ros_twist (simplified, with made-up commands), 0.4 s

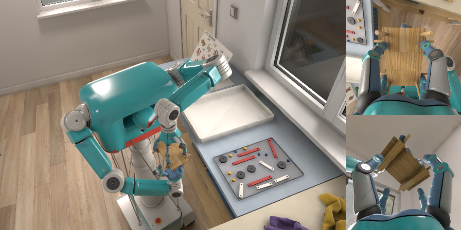R 378 0 307, -1 0 100, 100 0 1, 104, tips 0 -59 123, 59 0 123, 0 59 123, -59 0 123. L 377 1 368, 2 0 -100, 71 -71 1, 109, tips 0 54 127, 50 0 128, 0 -68 125, -70 0 124. Base. Camera 990 -320 1203, -64 36 -68, 54 84 -6

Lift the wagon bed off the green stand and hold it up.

right_twist: {linear: {x: 0.005, y: 0.001, z: -0.002}, angular: {x: 0.00, y: 0.00, z: 0.00}}
right_gripper: {position: 0.104}
right_thumb: {thumb_x: 0.000, thumb_y: 0.000, thumb_z: 0.000}
right_index: {index_x: 0.000, index_y: 0.000, index_z: 0.000}
right_middle: {middle_x: 0.000, middle_y: 0.000, middle_z: 0.000}
right_ring: {ring_x: 0.000, ring_y: 0.000, ring_z: 0.000}
left_twist: {linear: {x: 0.005, y: -0.001, z: -0.001}, angular: {x: 0.00, y: 0.00, z: 0.00}}
left_gripper: {position: 0.095}
left_thumb: {thumb_x: 0.000, thumb_y: 0.000, thumb_z: 0.000}
left_index: {index_x: 0.000, index_y: 0.000, index_z: 0.000}
left_middle: {middle_x: 0.000, middle_y: 0.000, middle_z: 0.000}
left_ring: {ring_x: 0.000, ring_y: 0.000, ring_z: 0.000}
cmd_vel: {linear: {x: 0.198, y: 0.002}, angular: {z: -0.245}}
